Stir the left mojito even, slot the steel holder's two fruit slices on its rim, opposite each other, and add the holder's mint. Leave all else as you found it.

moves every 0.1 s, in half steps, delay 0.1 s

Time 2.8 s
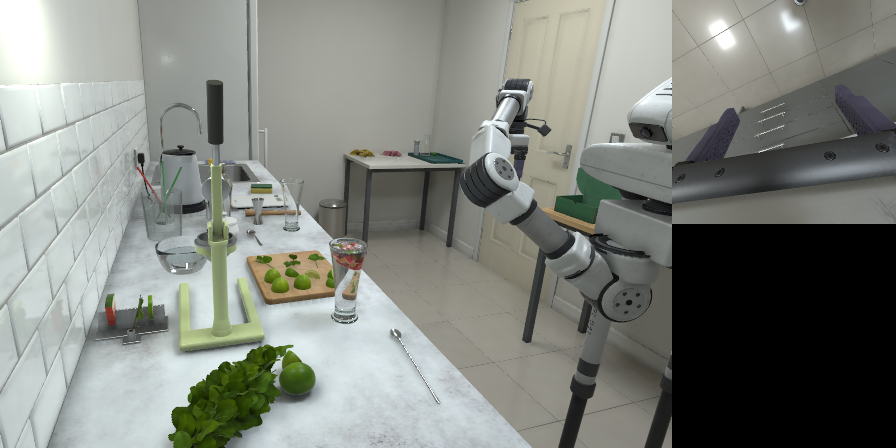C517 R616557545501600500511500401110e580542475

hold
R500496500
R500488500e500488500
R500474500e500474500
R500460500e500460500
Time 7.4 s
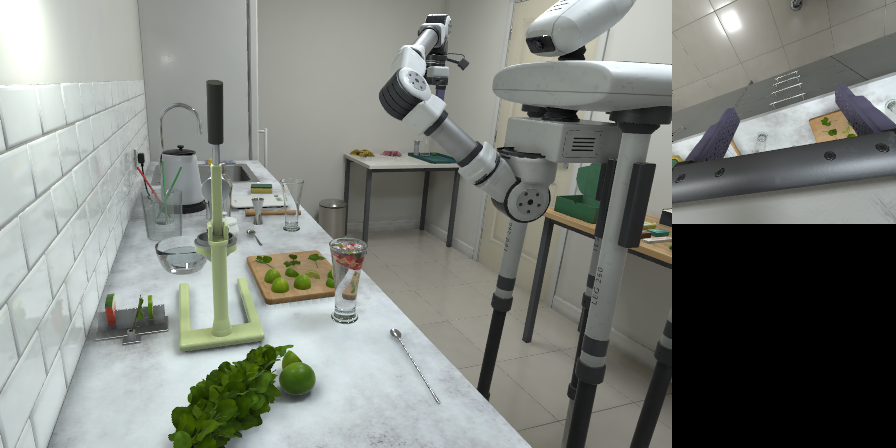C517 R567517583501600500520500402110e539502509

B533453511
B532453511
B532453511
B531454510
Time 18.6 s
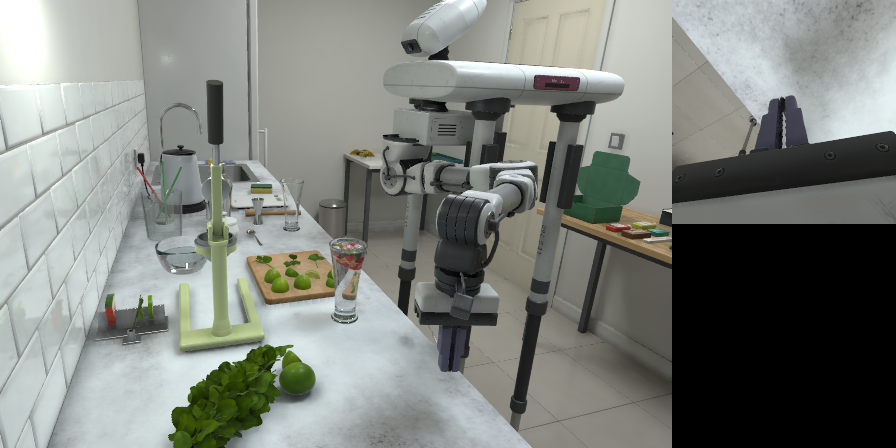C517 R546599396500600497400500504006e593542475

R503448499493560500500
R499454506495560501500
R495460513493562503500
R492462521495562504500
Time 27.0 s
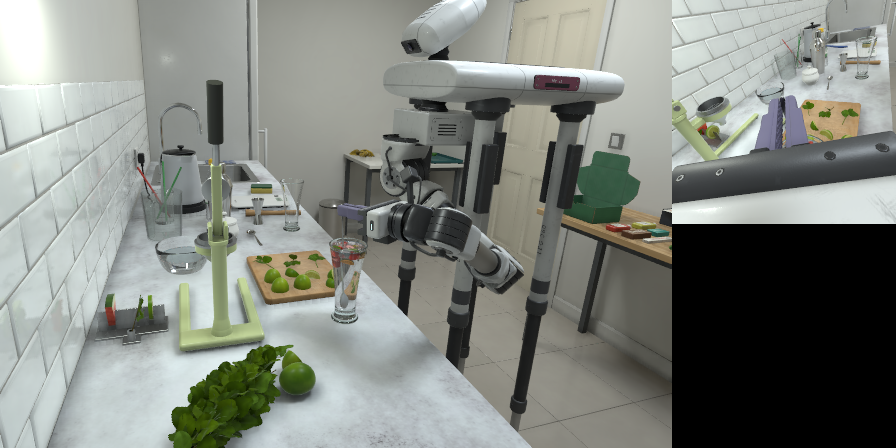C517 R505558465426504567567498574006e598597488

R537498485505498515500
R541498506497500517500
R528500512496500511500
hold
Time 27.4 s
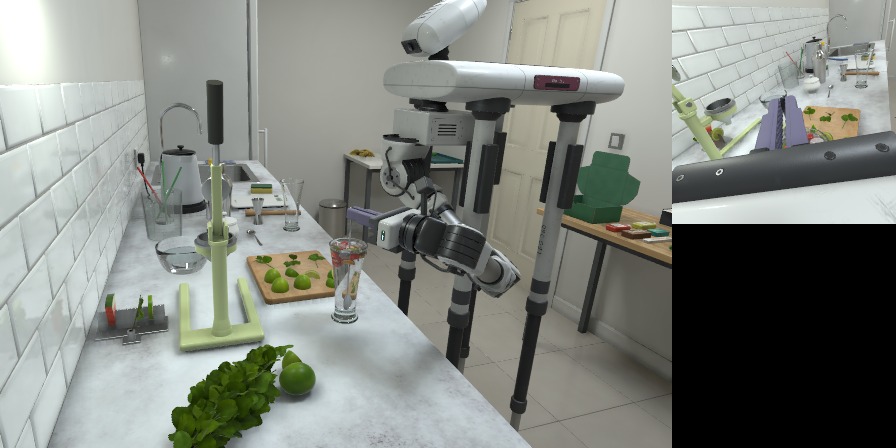C517 R511558462426495567567500574006e598601490

hold
hold
R495498520493502500500
R491498539485502498500e513494505
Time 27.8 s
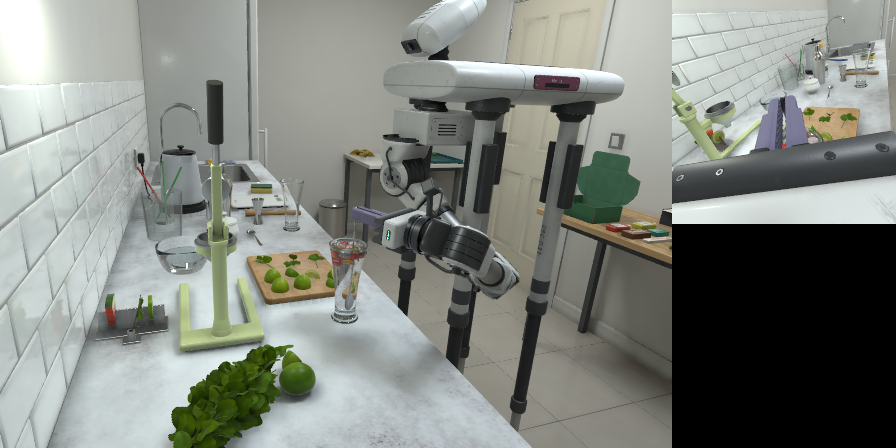C517 R513558462426494567567502574006e598602492

R476500537486502489500
R464500518493500484500
R461500491505500484500
R473500467513498489500
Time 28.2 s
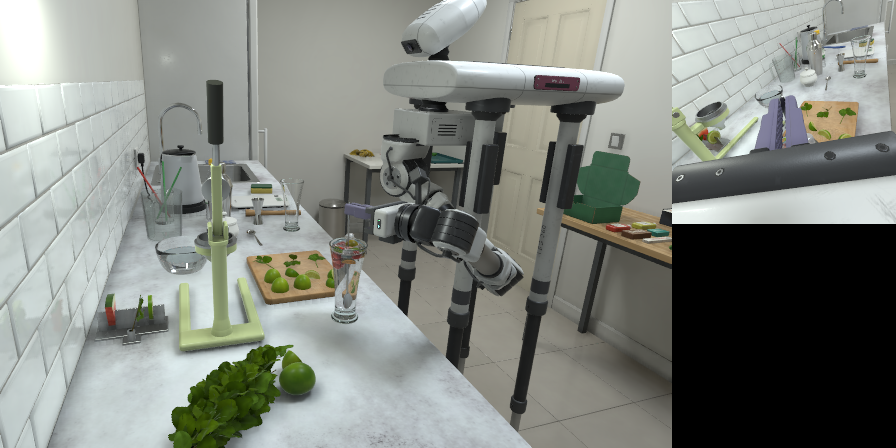C517 R508557468427504568568504573006e600599491

R497500459517498499500
R522500464515500509500
R537500485506500517500
R539498509497500517500
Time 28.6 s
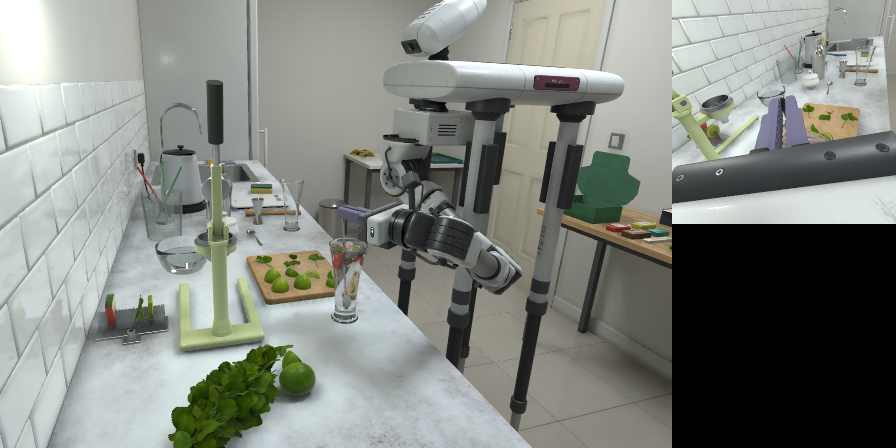C517 R507557461426499568568495574006e597598488

R525498532487500511500
R505500543483500501500e518504517
R479502534486500492500
R463502515493500484500
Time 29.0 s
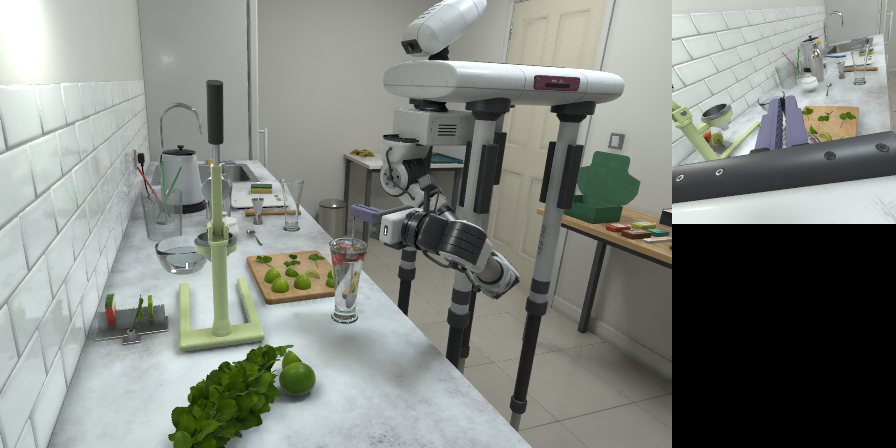C517 R512557466426497568567505574006e599602492

R461500491503500483500
R472500469512498488500
R496500460517498499500
R520500463515500509500
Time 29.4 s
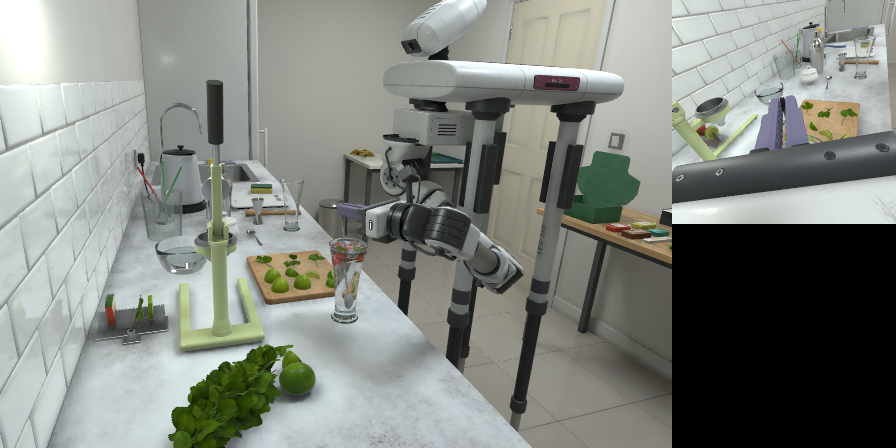C517 R505557465426505568568498574006e598597488

R537498485507500516500
R542498509497500517500
R525500532487500511500e518516525
R503500541483500501500
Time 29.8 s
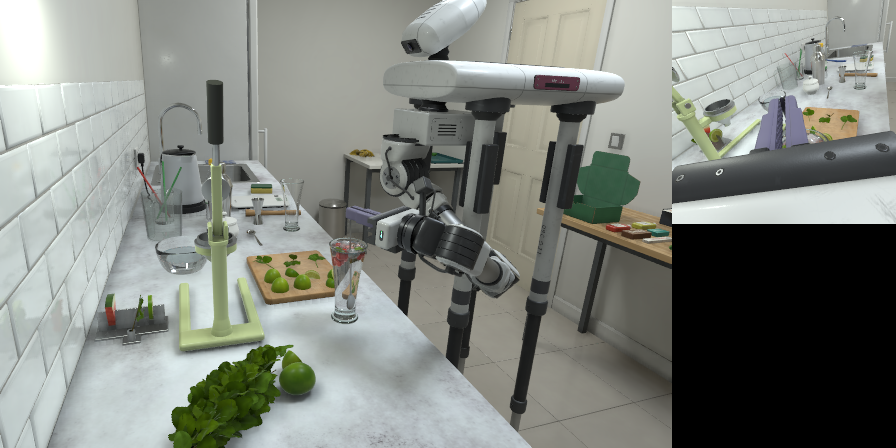C517 R511557462426495567567499574006e597601490

R479500534486500492500
R465502516493500484500
R461502491503500483500
R472500469512500488500
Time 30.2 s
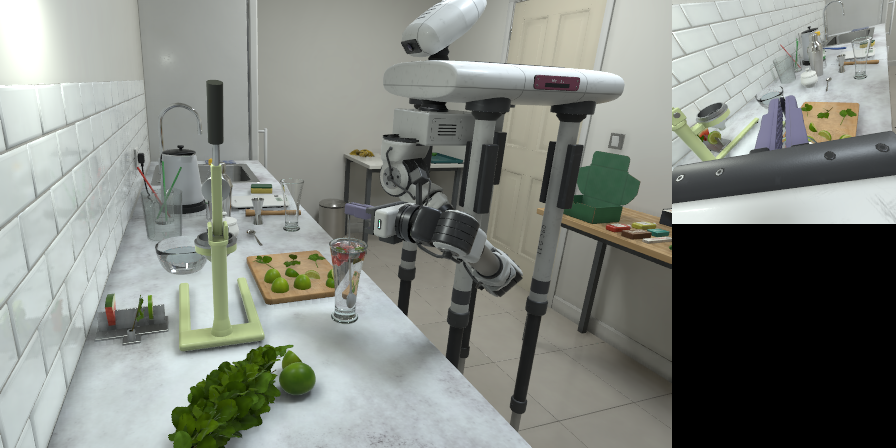C517 R508557468426503568568504574006e599599491

R497500459516500500500
R522500464515498509500
R537498485507498516500
R540498510497498517500
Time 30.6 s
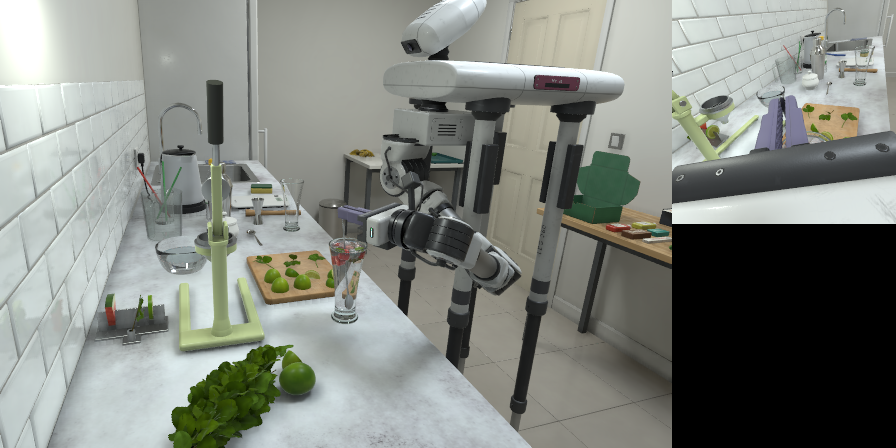C517 R507558461426499568568495573006e597598488

R525500532487500511500
R503500541483500501500e515502514
R478500533485502491500e512482496
R462500517493500484500
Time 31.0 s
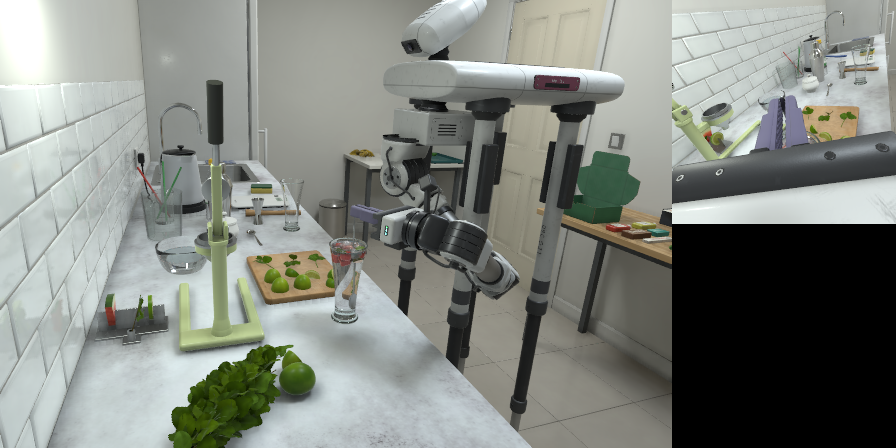C517 R512557466426498567567505574006e599602492

R461502491505500484500
R472500469513500489500
R499500460517500499500
R522500464514498508500
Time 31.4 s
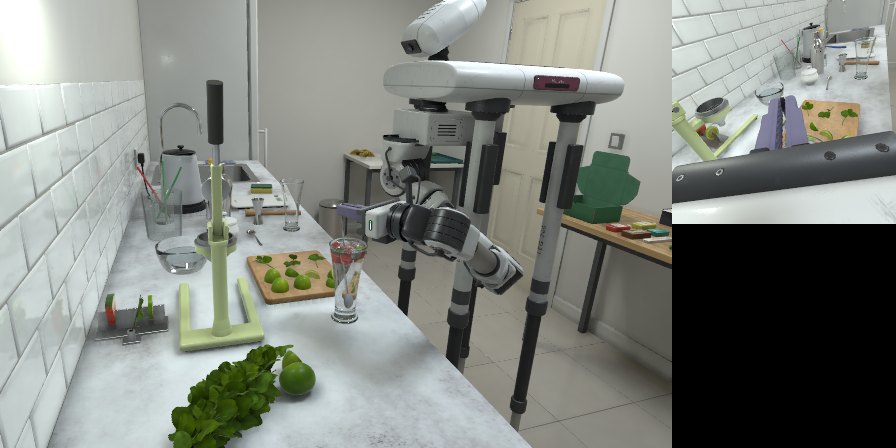C517 R505558465427504568568498574006e598597488

R537498485507498516500
R540498510497500517500
R525500532487500511500
R504500540483500501500e516504516
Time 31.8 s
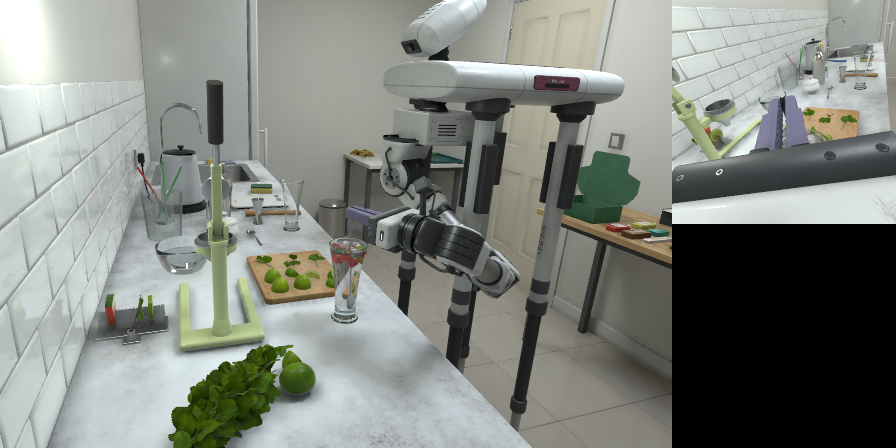C517 R511557462426495567567499574006e597601490

R478500533486500492500e511484497
R462500517493500484500
R461502491503500483500
R473500467512500488500
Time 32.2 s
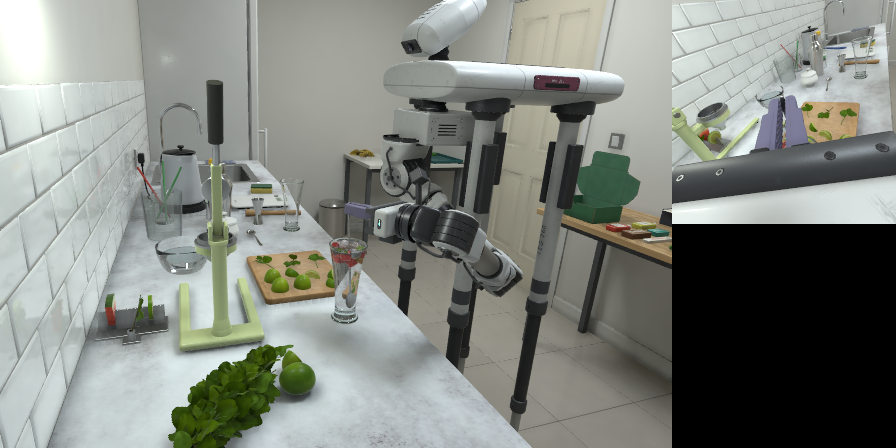C517 R508557468426503567567504574006e599599491

R499500460517500499500
R521500466515500509500
R537500485507498516500
R542498509497500517500
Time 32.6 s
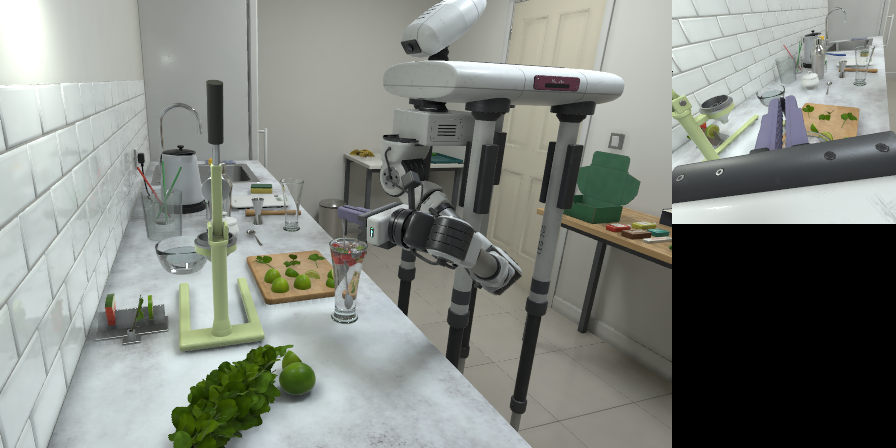C517 R507558461426499568568495573006e597598488

R525500532487500511500
R503500541483500501500e516504516
R478500533486500492500
R465500516493500484500
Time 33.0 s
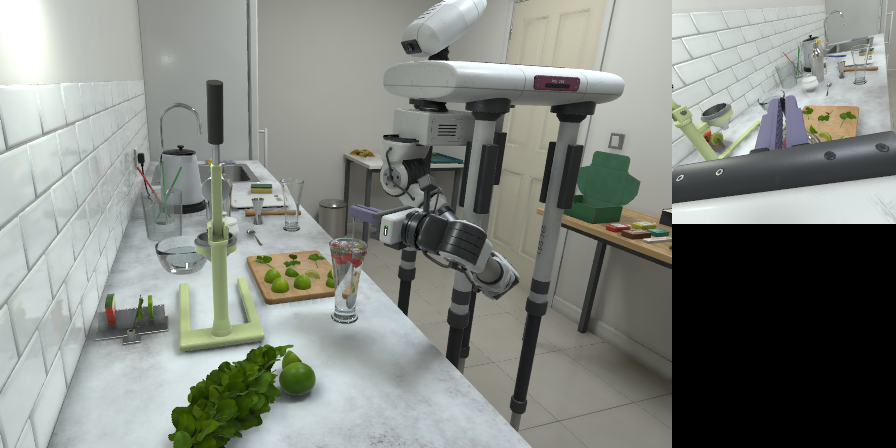C517 R512557466426498567567505574006e599602492

R461502491503500483500
R472500469513500489500
R496500460517500499500
R522500464515498509500
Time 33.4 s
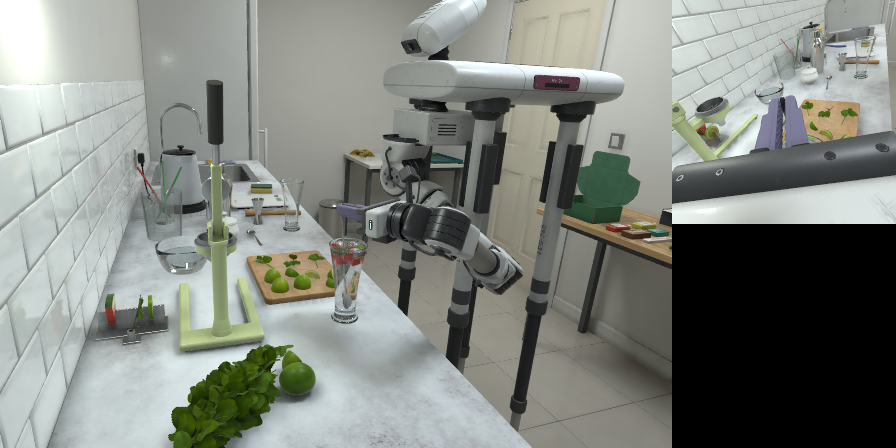C517 R505557465427504568568498574006e598597488

R539498486507498516500
R541498506497500517500
R526500511496500511500
R510500506
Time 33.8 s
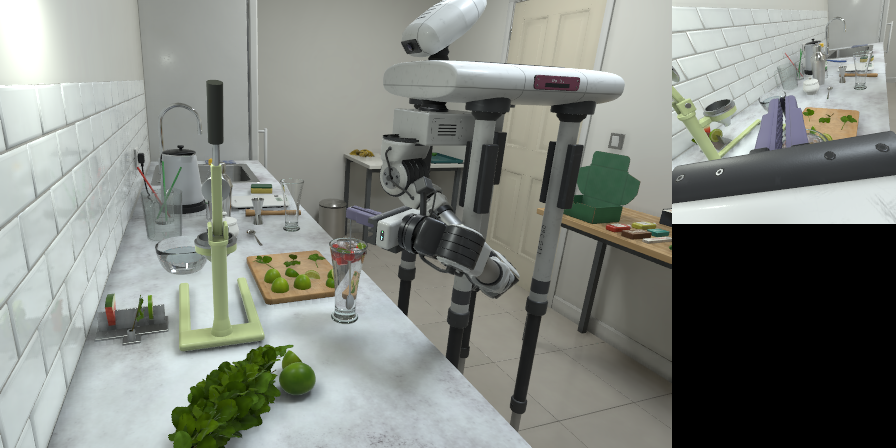C517 R511557462426495567567499574006e597601490

hold
hold
R500500519491500499500e511494504
R495500536483500497500
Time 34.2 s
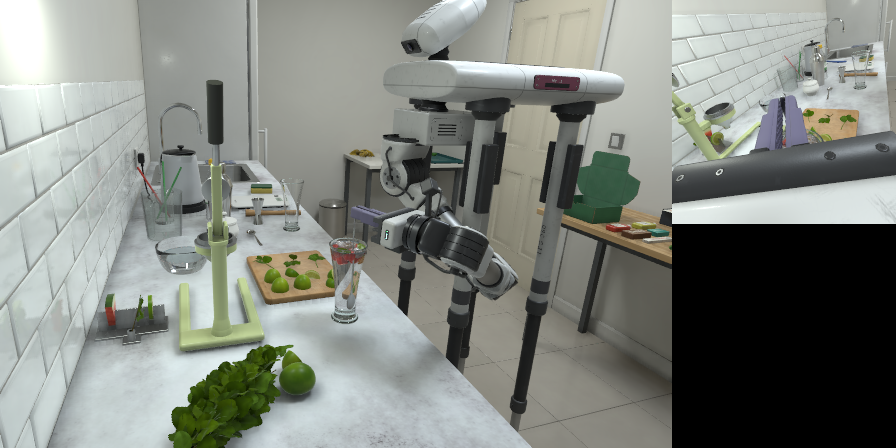C517 R512557462426493567567501574006e597602491

R479500534483500490500
R462502517491500483500
R461502491505500484500
R472500469513500489500
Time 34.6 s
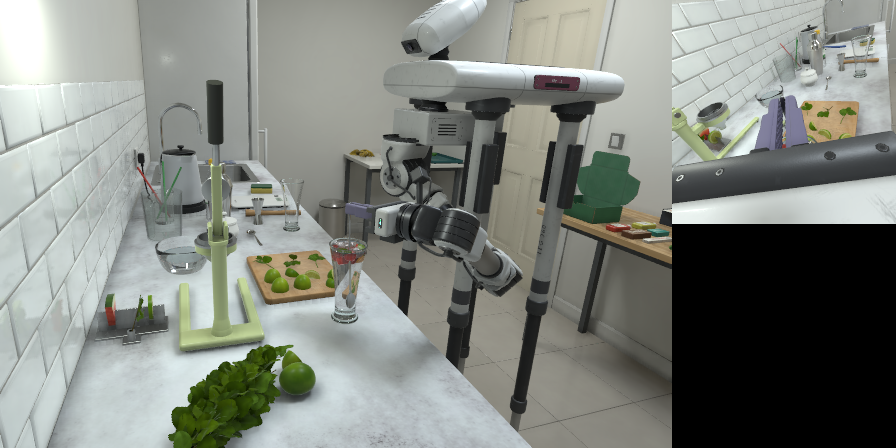C517 R509557468426504567568504574006e599599491

R499500460517498499500
R522500464515498509500
R537500485507498516500
R539498509497500517500
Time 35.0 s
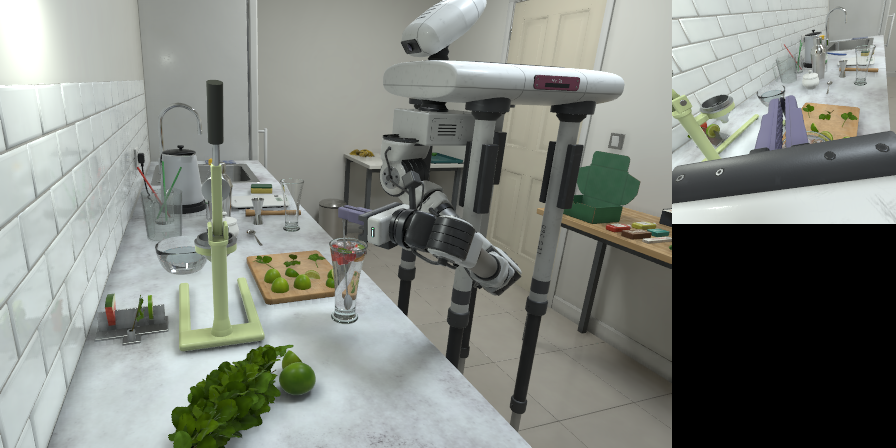C517 R507558461426499567567495574006e597598488

R525498532487500511500e517514522
R506500541483502501500
R479500534485502491500
R462502517493500484500
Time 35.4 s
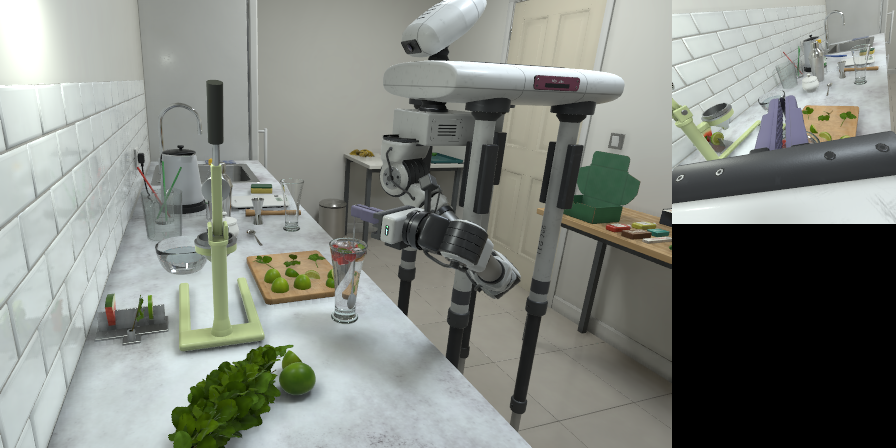C517 R512557466426498567567505574006e599602492

R460502490505500484500
R472500469513498489500
R496500460516498500500
R522498464514498508500
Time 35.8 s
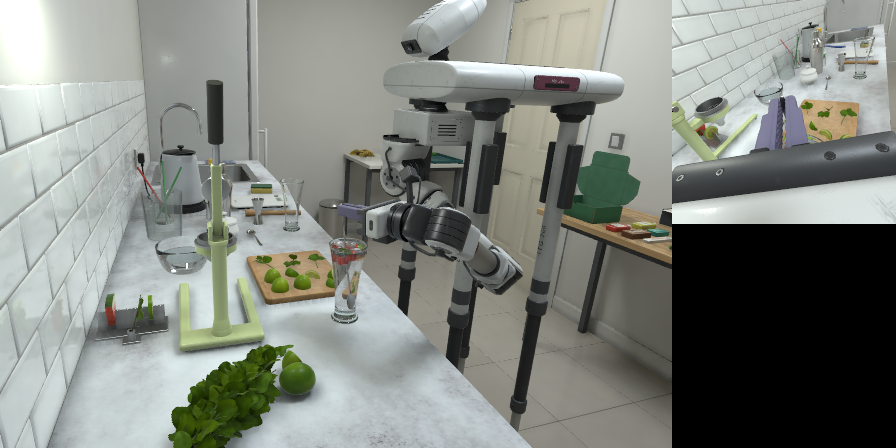C517 R505558465427504568568498574006e598597488

R537500485505500515500
R542498509495500516500
R525500532487500511500e515518525
R503500541483500501500e516504516
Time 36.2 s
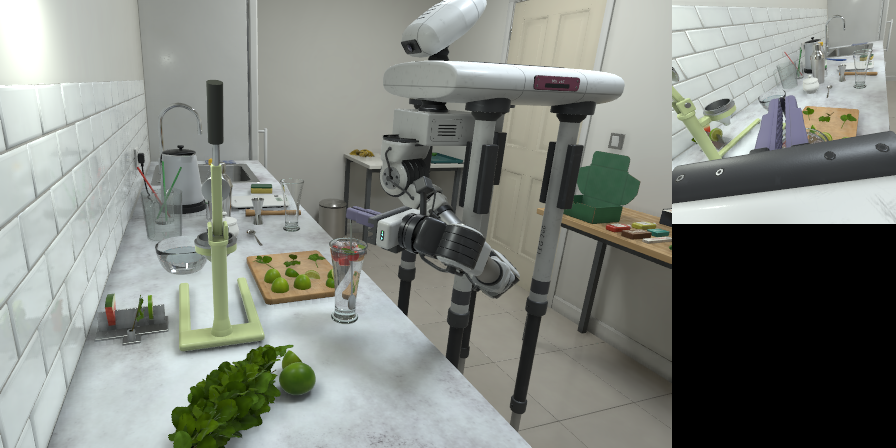C517 R511557462426495567567500574006e597601490

R478502533486500492500e510488499
R463500515493500484500
R462500489505500484500
R472500469513500489500
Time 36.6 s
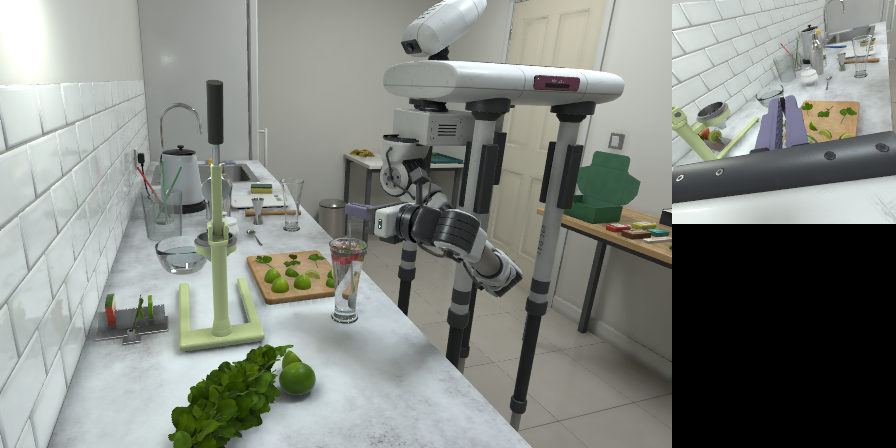C517 R509557468426504567567504574006e599599491

R498500461516500500500
R521500466515498509500
R537500485507498516500
R542500509495500516500
